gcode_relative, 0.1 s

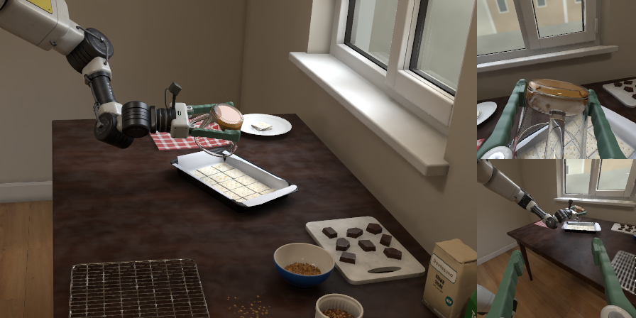R 422 -83 292, 7 98 -17, 99 -5 11, 124. L 677 621 183, 74 67 -3, 63 -72 -30, 105. Camera 1495 -806 794, -44 80 -40, 86 51 6

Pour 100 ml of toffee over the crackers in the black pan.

T2 G91 G1 X0.0 Y0.6 Z-0.7 A-4.7 B-4.3 C0.4 S95.9
